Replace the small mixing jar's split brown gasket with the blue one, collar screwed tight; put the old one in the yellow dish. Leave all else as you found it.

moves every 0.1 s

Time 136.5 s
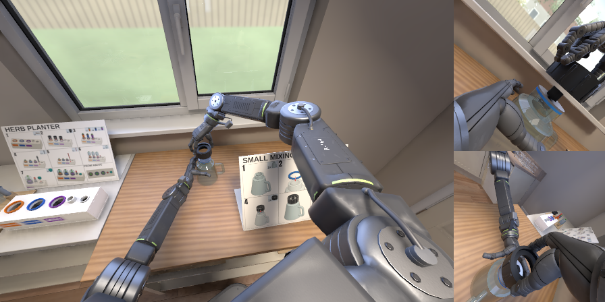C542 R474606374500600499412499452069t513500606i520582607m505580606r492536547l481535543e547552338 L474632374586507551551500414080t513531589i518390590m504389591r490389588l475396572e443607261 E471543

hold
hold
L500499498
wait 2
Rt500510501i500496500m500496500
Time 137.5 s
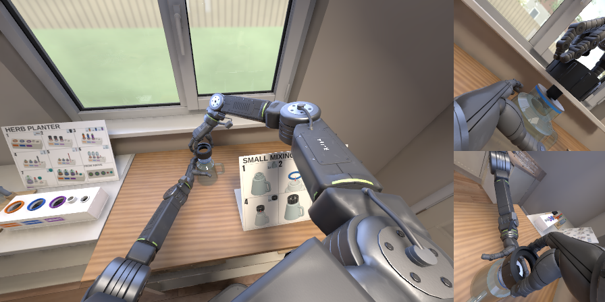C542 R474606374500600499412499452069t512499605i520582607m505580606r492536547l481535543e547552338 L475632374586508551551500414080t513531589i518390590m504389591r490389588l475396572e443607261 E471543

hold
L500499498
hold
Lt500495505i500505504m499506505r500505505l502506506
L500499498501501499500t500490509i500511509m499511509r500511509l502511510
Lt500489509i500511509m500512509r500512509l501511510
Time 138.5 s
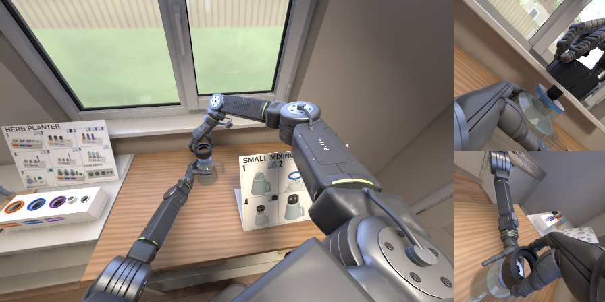C542 R474606374500600499412499452069t512499605i520582607m505580606r492536547l481535543e547552338 L475632374586507550550500414080t513517600i518413604m503412605r490412602l477410584e444607262 E471543

L500498498t500493503i500503500m500511500r500511501
Li500494498m500512500r500499500
L499499497t501485504i499508502m500502501r500503501l500502501
L498499498t502469504i499520503m500506501r500505501
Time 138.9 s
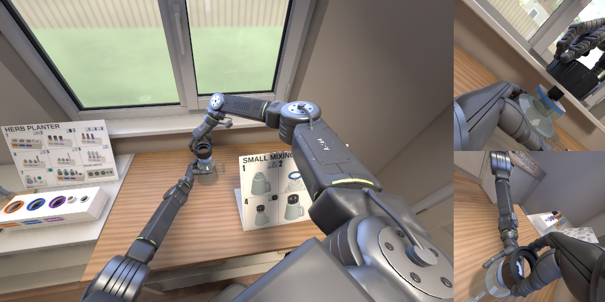C542 R474606374500600499412499452069t512499605i520582607m505580606r492536547l481535543e547552338 L475632374586507550550501414080t513512602i518417605m503415605r490414602l477412586e443607262 E471543

L498499498t502456501i499528502m500512500r500508501l500503502
L498499499i500523501m500514500
Lt500460500r500509501l500503502
Lt499460500i499524501
Rt501511501i500498500m500497500 Lt498461500i499524501
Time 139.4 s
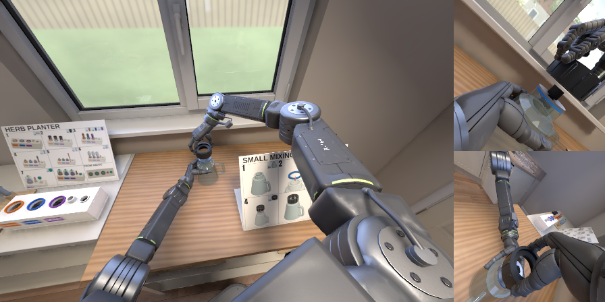C542 R474606374500600499412499452069t512499605i520581607m505580606r492536547l481535543e547552338 L474632374586506550550501414080t515509603i518418605m503416606r490414602l477413586e443606262 E471543

hold
hold
R500504498
R500508498 Lt497460500l500502501
R500512498
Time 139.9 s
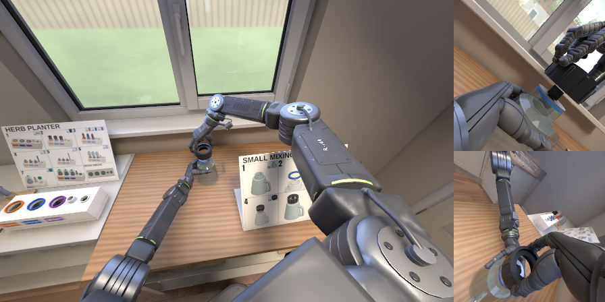C542 R474607374500600499412499452069t512499605i520582607m505580606r492536547l481535543e547552338 L474632374586506550550501413080t514510603i517417605m503416606r489414602l477413586e443606262 E471543

R500514498
R500515498
R501514498 Lt496461500r501509501
R500513498
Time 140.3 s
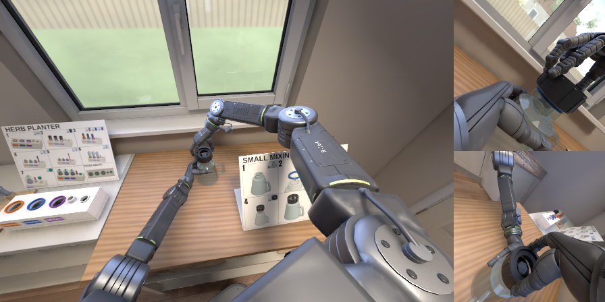C542 R475612374500600499412499452069t512499605i520582607m505580606r492536547l481535543e547555338 L474632374586507550550501413080t514510603i517417605m503416606r490414602l477413586e443606262 E471543

R500511498
R500508499
R500506499501504500500 Lt495461500m501514500
R500504499501523499500e519494499
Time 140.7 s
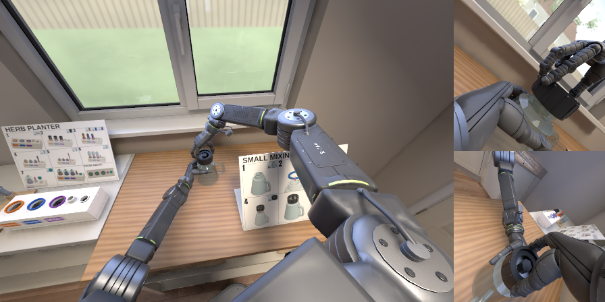C542 R475615374499600500411499455069t513499605i520581607m505580606r492536547l481535543e547557338 L474632374586506550550501414080t514510603i517417605m504416606r490414602l477413586e443606262 E471543

R500502499501545499500e534482498
R500501498501558499500 Lt494461500i500524501r501510502
R500501498500562500500
R499501498500559501500
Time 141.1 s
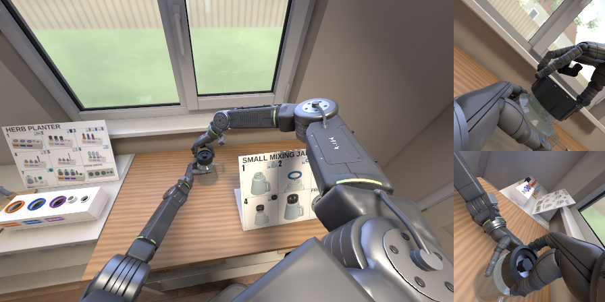C542 R474615374501600500401501514069t514500605i521582606m505580606r492536547l481535543e557549337 L474632375586507550550501414080t513510603i518417605m504415606r490414602l477413586e443606263 E471543

R499501498500555501500e498458496
R500501497500551501500e494473498 Lt494462500r501509501
R500501497500552500500e496495500
R499501498501560500500
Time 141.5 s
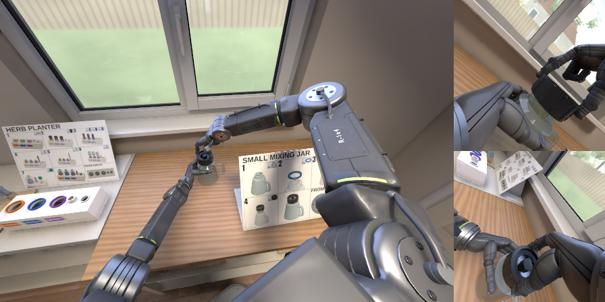C542 R475616374500600499425501566069t512501606i521583606m505581606r492536547l481535543e557540336 L474632375586507550550500414080t512510603i518417605m504415606r490414602l477413586e443606263 E471543

R499500500501568500500
R499500501502574500500t502508501i499496500m500494500e461506505
R499500501502575499500i498495500e445502504
R499501500502576498500e432491499
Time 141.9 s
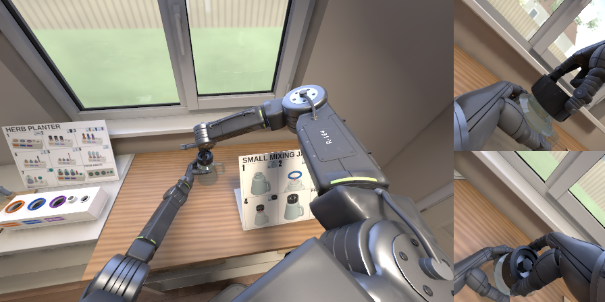C542 R474616374499600499494501600069t513500606i520582606m505580606r492536547l481535543e548542338 L474632375586507550550500414080t512510603i518417605m504415606r490414602l477413586e443606263 E471543

R500501499501576498500e421482492
R501501498501576498500t500511501m500497501e417481485
R500500498501565498500e426485481
R500499498501544498500 Lt496463500r500510502l500502501
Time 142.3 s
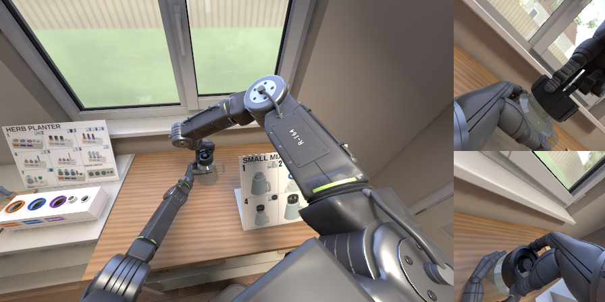C542 R475616374500600500566500575069t514499606i520582606m505580606r492536547l481535543e525536335 L475632375586506550550500413080t512510603i518418605m504415606r490414602l477413586e443606263 E471543

Rt498511501i500497500
hold
hold
R500500498
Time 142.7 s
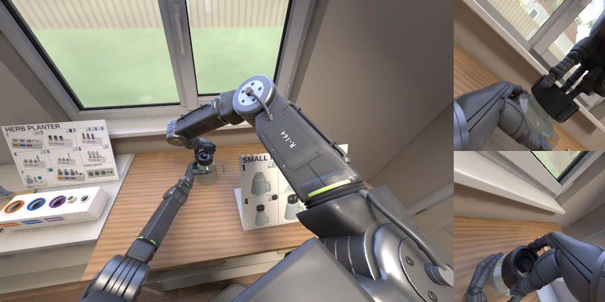C542 R475615374500600501575499567069t513500606i521582606m505580606r492536547l481535543e519535332 L474632374586507550551500414080t512510603i518418605m504416606r490414603l477413586e443606262 E471543

Lr500508501
Rt499508501i499499500m500497500
R500499498499500500500t500503500m500499500
R500498498499498501500t500499500i500501500m500501500
R500498498499482501500t500499500i500501500m500501500e510489501
R500498499499462500500t500498500i500502499m500502500
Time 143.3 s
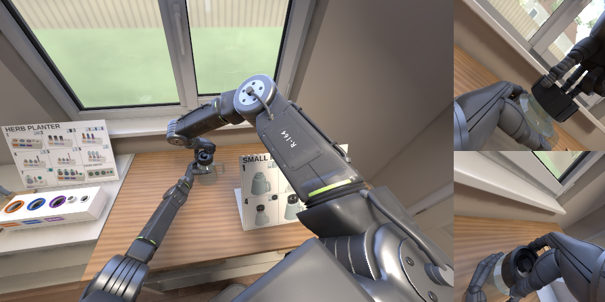C542 R475615374500600500572500570072t513498605i521583606m505581606r492536547l481535543e519535332 L474632374586507550550500414080t513510603i518418605m504416606r490414602l477413586e443606262 E471543

R500498499499446500500t500498500i500501500m500502500e540488508
R500499498499438500500t500497500m500504500e558504513
R500499497499435501500e572523515
R500498498500434501500t500498500m500503500r500500501l500500501e574533512
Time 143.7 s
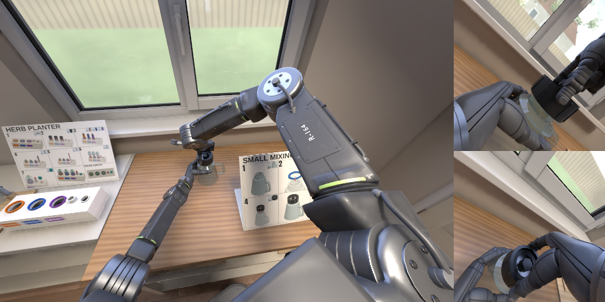C542 R475616374501600498517502599077t513495605i521584606m505585606r492536547l481535543e535534336 L474632375586507550550500414080t512510603i518418605m504416606r490414602l477413586e443606263 E471543

R500497499501434501500t500498500i500501500m500503500
R501497500501434501500 Lt497464501m500514500l499501501
R501498500501434501500r500499501l500499501e543512497
R501499499500435502500t500498500i500501500r500500501l500500501
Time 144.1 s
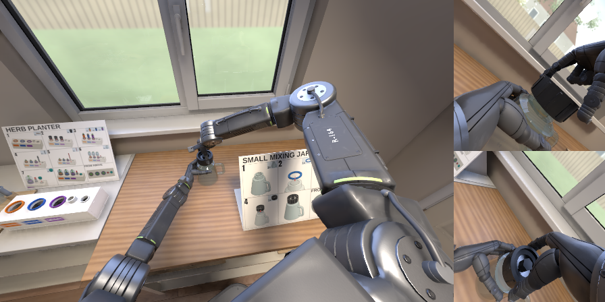C542 R474616373502600498446503584080t513494604i521585606m505588606r492535548l481535544e553540337 L474632374586507550550500414080t512510603i518418605m504416606r490414602l477412586e443606263 E471543

R500498500500438502500r500500502l500500501
R499497502501442503500i500501500r500500502l500500501e515528500
R499496503501443503500
R499498501500440503500t499499500i500501500m500501500r500500502l501499502
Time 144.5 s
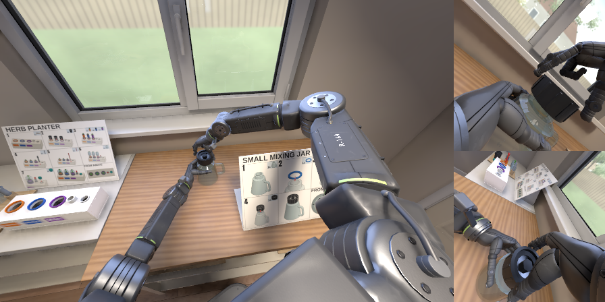C542 R475615374503600500406503533081t513492604i521586605m505588606r492535550l481535545e559547337 L474632375586507550550500414080t512510603i518418605m504416606r490414602l477412586e443606263 E471543

R500498500499437502500t499498499i500502499m500501499
R499498499499434503500m500501499
R498498498499442503500i499502499m500501499r500500502l500500501e455519504
R498498497499461503500l500500501
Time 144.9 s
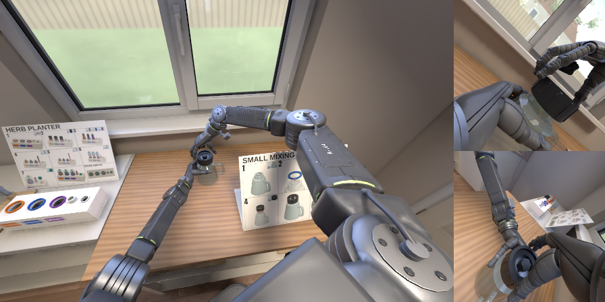C542 R475615374502600501406502466081t512490603i520588604m505589605r492535552l482534547e551558338 L474632374586507550550500414080t512511603i518418605m504416606r490414602l477412586e443606263 E471543

Rl500500501
Ri500501500r500500501l500500501 Lt497465501r501510502
Rl500500501
Rr500499501
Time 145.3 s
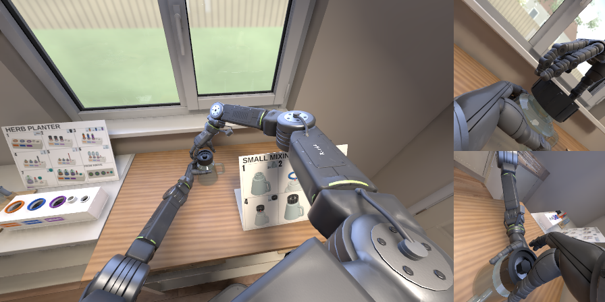C542 R475615374500600500413500450081t512490603i520590604m505589605r492535554l482534548e546558338 L474632374586507550550500414080t512510603i518418605m504416606r490414603l477412586e443606263 E471543

Rt500503501i500495501m500498500r500499502l501499502 Lt498465501r500509501
R500500499t500509501i500489501m500492500
R500501500t500513501i500488501m500488500
Ri500495500m500489500
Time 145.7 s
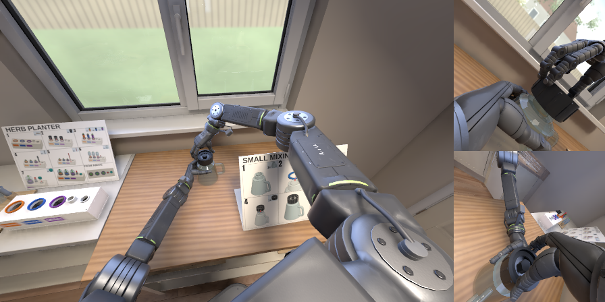C542 R475615374500600500413500450071t512496603i520579605m505580605r492534556l482533550e546558338 L474632374586507550550500414080t513510603i518418605m504415606r490414602l477412586e443606263 E471543

R500502499t501496500i500501500m500495500
R499502499t500497500i500498500m500499500
R500501499500503500500t500502501i500494501m500497500r500500498l500500499
R500500499500521499500t500511503i500493501m500494500l500500498
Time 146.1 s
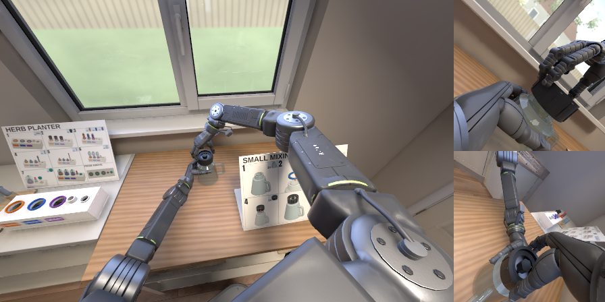C542 R475616374500600500412500452070t512495605i520578606m505578605r492534555l482533550e546558338 L474632374586507550550500414080t513510603i518418605m504415606r490414602l477412586e443606263 E471543

R501500500500543499500t500512502i499493501m500494500r500500497e536486497
R501500499501558499500t501512502i499492500m500493500l500500498
R501500499501564500500t500510501i499491500r500500498l501500498
R500500498501563501500m500492499r500500498 Lt498466501m499516500r501510502
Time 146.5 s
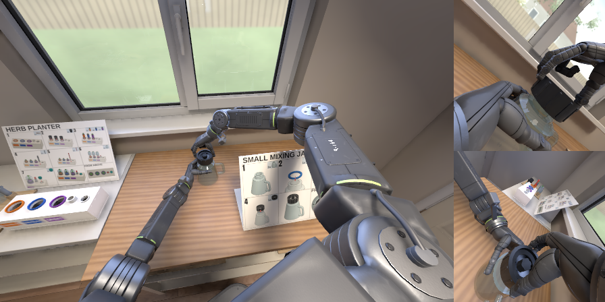C542 R475615375503600501401503511068t513498606i521579605m506578605r492534552l483533547e557552337 L474632375586507550550500414080t513510603i518417605m504415606r490414602l477412586e443606263 E471543

R500500497500559502500r500500498l500500498
R500500496500555502500r499500498l500500498e500481499
R500500497500558501500e494496501
R500500498501565501500m500492500r500500498l500500498
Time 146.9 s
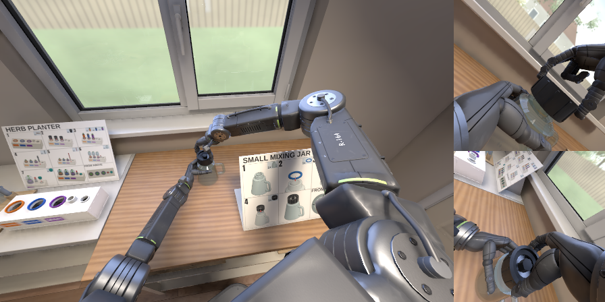C542 R475616374502600498426503568067t511499605i520579605m505579605r491534550l482533545e559544336 L474632374586507550550501414080t513510603i518418605m503415606r490414603l477412586e443606263 E471543

R500500499502572501500t503507502i499490501r500501498l500501498
R499499499503575500500e456501505
R499500499502576500500e441492503
R499500498502576499500r500501499l500501499e428481498
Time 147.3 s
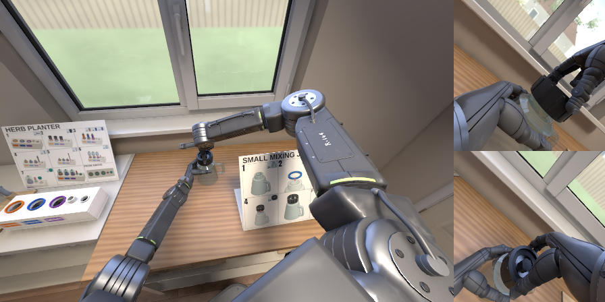C542 R475616375499600498499502600069t512497605i520578605m505578605r492535548l482534543e548545338 L474632374586507550550501414080t513510603i518418605m503415606r490414603l477412586e443606263 E471543

R499500498501576498500e421476491
R500500497501575498500e415474483
R499499498502559498500e430480481
R499498498502537498500 Li499525501m500516500r500509502
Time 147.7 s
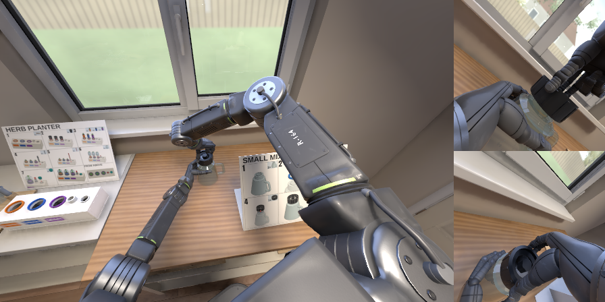C542 R475616375499600499567502574069t513496605i520578605m505578605r492536548l482535542e525537334 L474632375586506550550501414080t513510603i518418605m503415606r490414603l477412586e443606263 E471543

hold
hold
hold
hold
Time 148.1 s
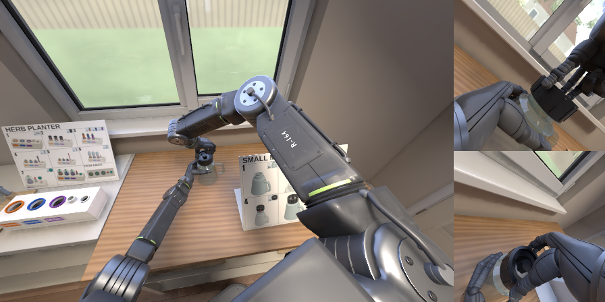C542 R475616374500600499574501567069t513496605i520577605m505577605r492536548l482535542e519536332 L474632374586507550550501414080t513510603i518417605m503415606r490414603l477412586e443606262 E471543

Rt500507501i499495500m500496500
R499498498501496500500t500502500i500499500m500499500e497495498
R499497499501477500500t500499500i500501500m500501500e509485499
R499497499500455500500t500498499i500501500m500501500e530483504
